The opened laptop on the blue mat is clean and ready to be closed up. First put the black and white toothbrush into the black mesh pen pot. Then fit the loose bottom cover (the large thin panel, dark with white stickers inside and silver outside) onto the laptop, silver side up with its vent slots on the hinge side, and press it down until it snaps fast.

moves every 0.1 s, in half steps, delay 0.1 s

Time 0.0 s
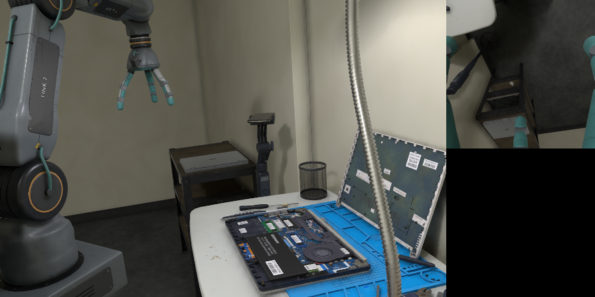C513 R444528537500600500415500553142t500418647i571541647m429541647e412463465

R502498499
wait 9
R499504498
R499516498e500516500
R500532500e500534500
R500552500e500550500
R502566499e500556500
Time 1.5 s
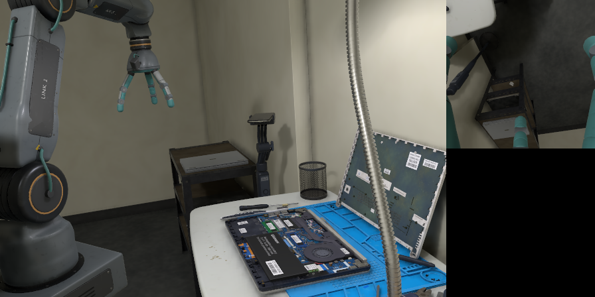C513 R444531537500600500415500553142t500418647i571541647m429541647e412465465

R501566497e500556500
R501560497e500556500
R500554500e500556500
R500554500e500556500
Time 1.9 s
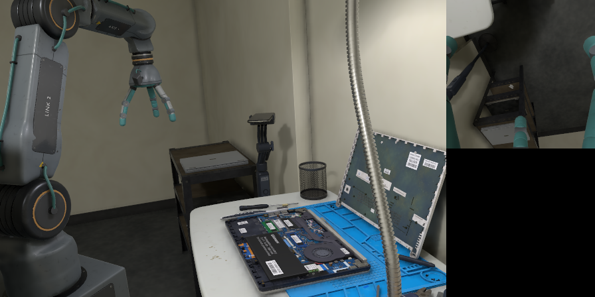C513 R444542537500600500415500553142t500418647i571541647m429541647e412476465

R500552500e500556500
R500554500e500556500
R502548499e500556500
R502536499e500552500
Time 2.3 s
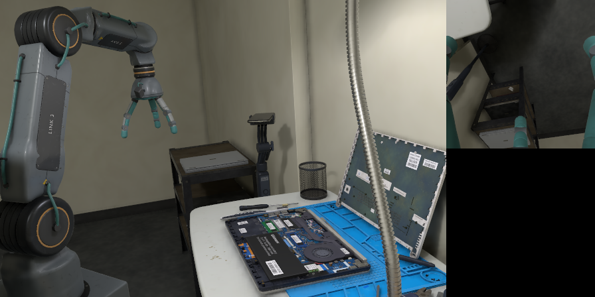C513 R444551537500600500415500553142t500418647i571541647m429541647e412485465

hold
hold
hold
hold
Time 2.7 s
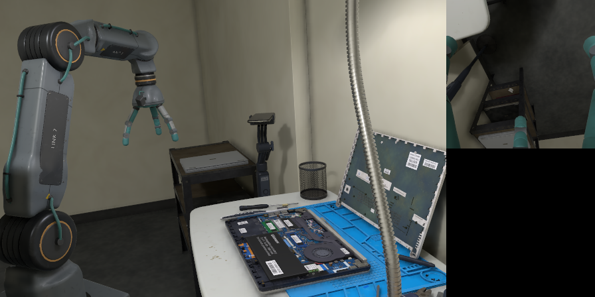C513 R444554537500600500415500553142t500418647i571541647m429541647e412489465

R528516489500520500500t500503500i497498500m503498500
R558530479500540500500t500512500i490494500m510494500
R589546468500562500500i490494500m510494500
R605556460500574500500t500510500i491495500m509495500
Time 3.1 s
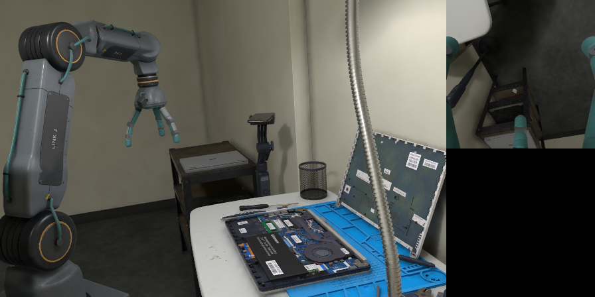C513 R449557535500600500422500563133t500425647i564537647m436537647e414489465

R616560455500582500500t500507499i491495499m509495499
R622564453500586500500t500506500i491495500m509495500
R624564455500588500500t500505500i490495500m510495500
R625564454500588500500t500506500i490494500m510494500
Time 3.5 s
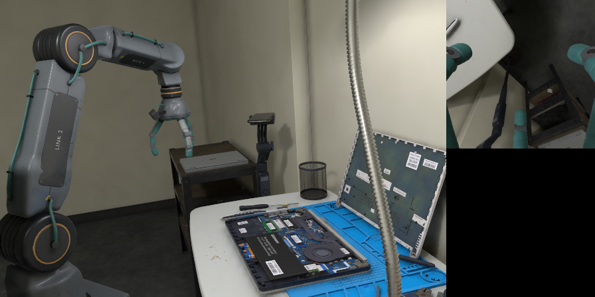C513 R467566529499600500456500590110t500435647i554531647m446531647e422492466

R622564453499588498500t500507500i490494500m510494500
R624564452499588498500t500508500i490494500m510494500
R624564452501588497500t500508500i490494497m510494497
R625564454501588497500t500508500i490494494m510494494
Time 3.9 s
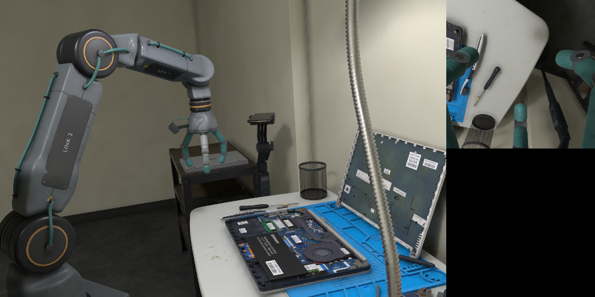C513 R484575522499600500497500600090t500442647i544525647m456525647e430495468

R624564455502588499500t500508500i490494490m510494490
R624564455500588500500t500508500i489494488m511494488
R617560457500584500500t500512494i490494491m510494491
R609556458499578498500t500512491i490495495m510495495
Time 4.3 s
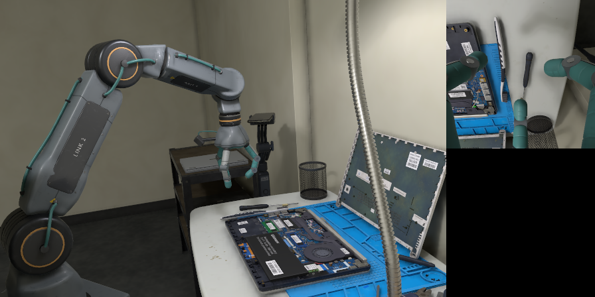C513 R506587514499600500550500587059t500453647i529517635m471516635e447504470

R591548464499566498500t500512489i491495499m509495499
R572538472499552498500t500512491i495497500m505497500
R546524482501534497500t500510494i496497500m504497500
Rt500508497i497498500m503498500
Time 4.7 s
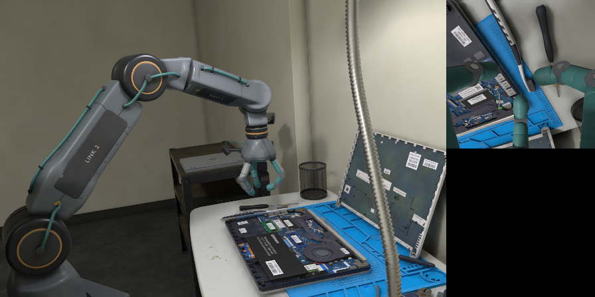C513 R520595509499600500577501564035t500469635i520512633m480512633e456510470

Rt500505499
Rt500504500
R500498500500500500500t500505500
Rt500504499i497498498m503499498
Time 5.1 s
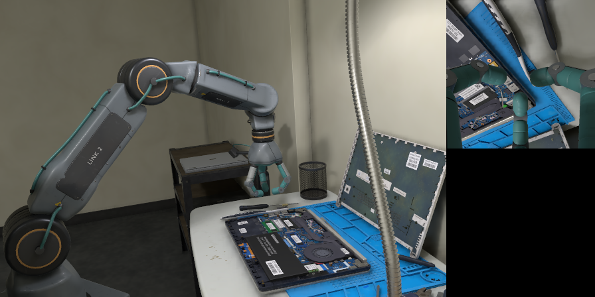C513 R522596508500600500580500560027t500475633i517510633m482510633e457511470

Rt500503500i500500499m500500499
Ri501500500
R494510499m499501501
R483530499i501501501
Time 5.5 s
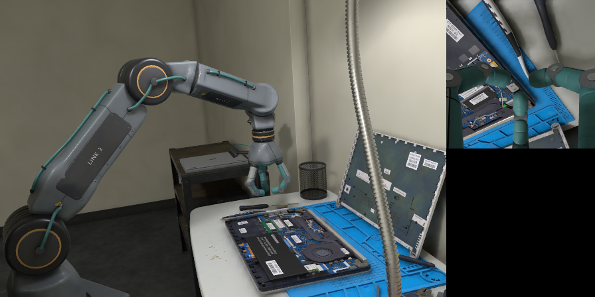C513 R522596508500600500580500560023t500480633i517509632m483510632e457511470

R476548499
R474560500
R478558500
R486552500
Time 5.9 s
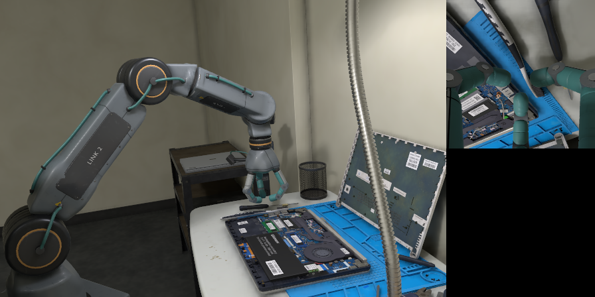C513 R520602508500600500580500560024t500480633i517510633m483510633e456511470

R493540500
R497528499
R499518498
hold
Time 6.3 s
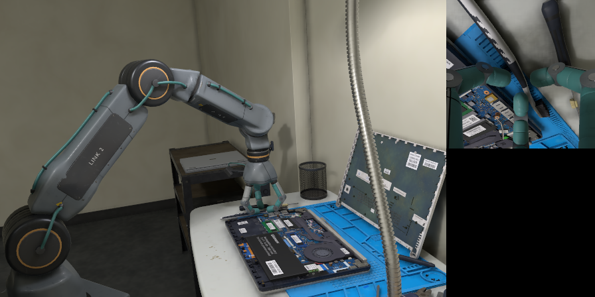C513 R518609508500600500580500560024t500480633i517510633m483510632e457512471

Rm499500502
Rt500505500i496497500m502498503
Rm502498503
Rt500505500i495497500
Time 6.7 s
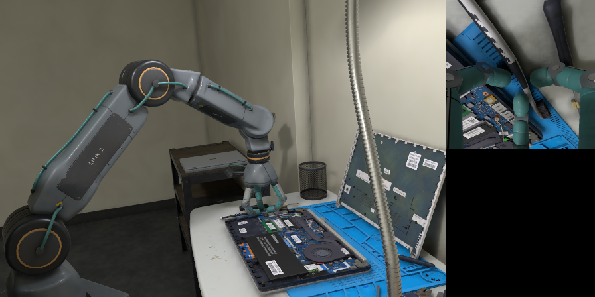C513 R518610508501600500580499560020t500482633i516509633m485509631e458512471

Rt500505500i495497500m504498501
Rt500504500i495498500m505497500
R500498500t500504499i500500499
Rt500499500m506497499
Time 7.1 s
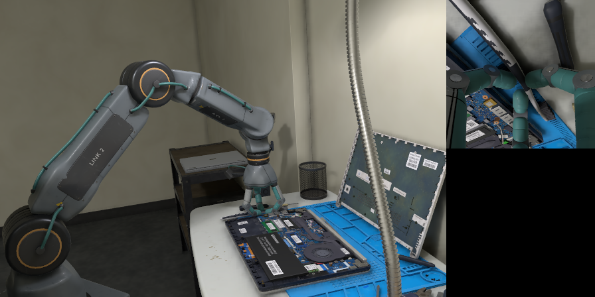C513 R518610508500600500580500560012t500487633i513507634m487507634e458512471

Rm506497499
Rt500498500m506497499
Rm506497499
Rt500502499i497499499m503499498
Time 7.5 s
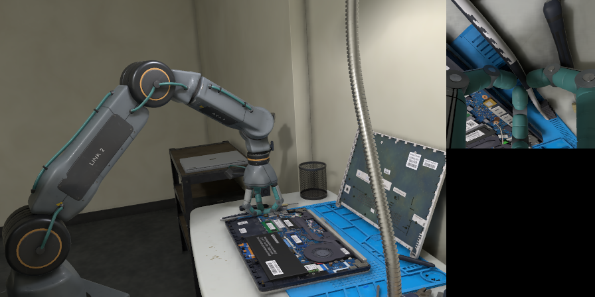C513 R518610508500600500580500560010t500486633i515508633m492504634e458512471

Rt500504498i494497497m505498496
Rt500504498
Rt500503498
Rt500502499i494498497m505499497
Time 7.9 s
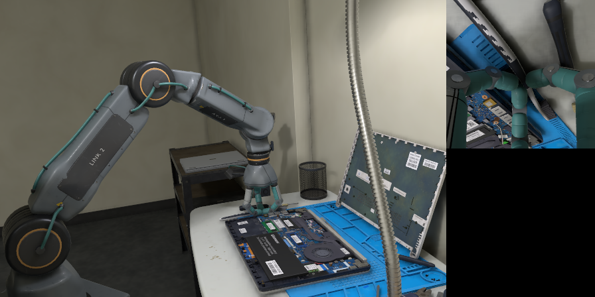C513 R518610508500600500580500560006t500489631i514507633m493502632e458512471

hold
R499496498
R500490500
R500482500
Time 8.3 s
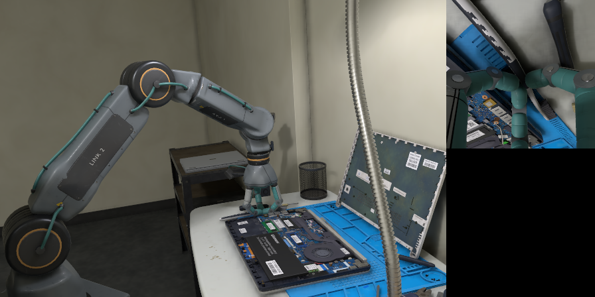C513 R518610508500600500580500560006t500489631i513507633m493502632e458512471

R500470500
R499460498
R499448498
R499442498
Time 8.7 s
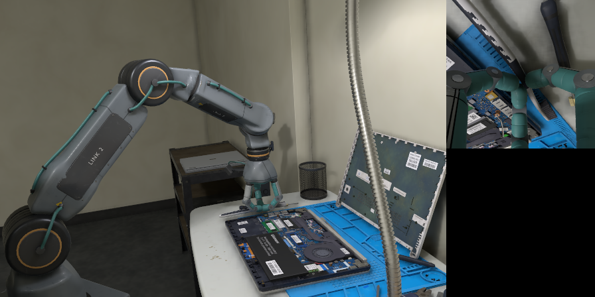C513 R518607508500600500580500560006t500489631i513507633m493502632e457511471

R500452500
hold
hold
hold
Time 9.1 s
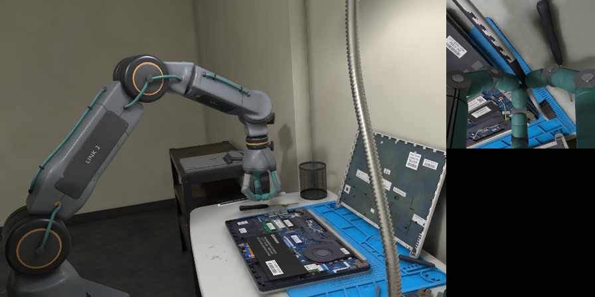C513 R518599508500600500580500560006t500489631i513507633m493502632e455509470

hold
R516478513501498490500
R534458526502496477500
R553434542503492465500
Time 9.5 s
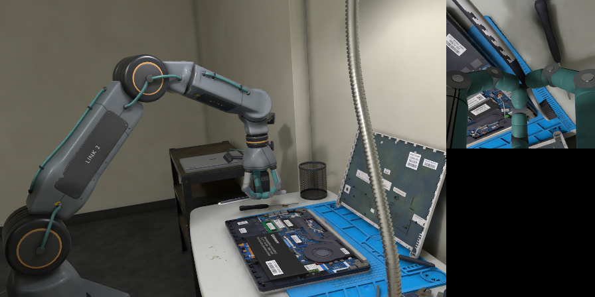C513 R520597510504600500579496561006t500489631i513507633m493502632e454509470

R563424549503492457500
R569416555504490455500
R572414556504490452500
R572414556504490452500
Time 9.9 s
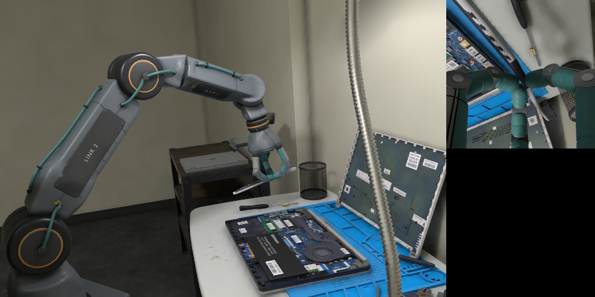C513 R531585518527596503573478564006t500489631i513507633m493502632e451508472

R572418556506490451500
R572424556506490451500
R572432556503488450500
R572440556503490450500
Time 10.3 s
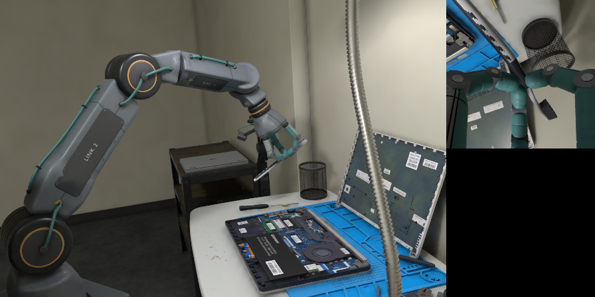C513 R542574526548587506563461567006t500489631i513507633m493502632e450508474

R572448556503490450500
R572452556506490451500
R572456556504488452500
R572456556504488452500
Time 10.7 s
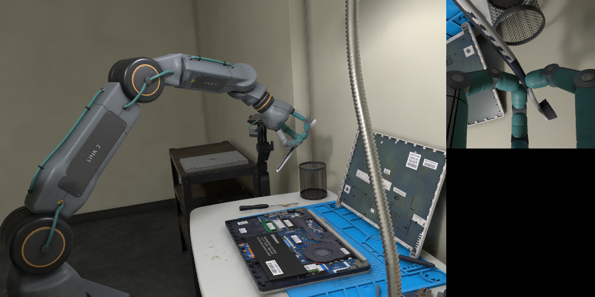C513 R554565534569572511546445569006t500489631i513507633m493502632e451510478

R570458552505490453500
R561464546504490459500
R548470538504492466500
R530480524
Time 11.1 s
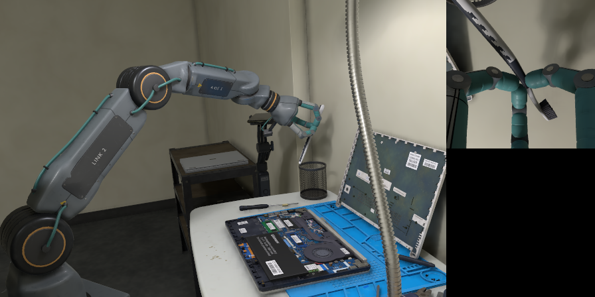C513 R567558543584552517526434570006t500489631i513507633m493502632e454516482

R515490512
hold
R502496499501500497500
hold
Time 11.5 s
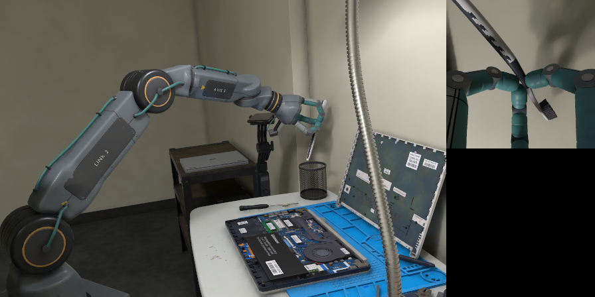C513 R569557545586547518522432570006t500489631i513507633m493502632e455517483

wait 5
R499496498
hold
hold
R499496498
hold
hold
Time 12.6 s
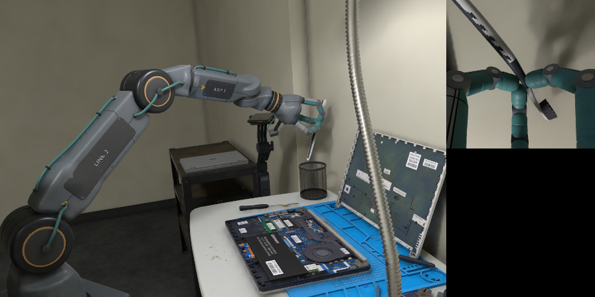C513 R569556545586547518522432570006t500489631i513507633m493502632e455517483

R499502498
R499512498e500516500
R499530498e500534500
R499550498e500552500
R499564498e501560502
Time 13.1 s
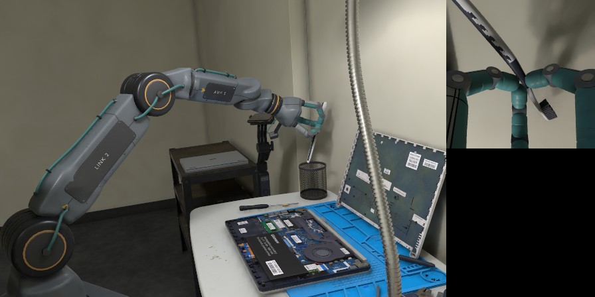C513 R569559545586547518522432570006t500489631i513507633m493502632e455519483

R499568498e501562502
R499566498e501562502
R499562498e500562500
R499562498e500562500
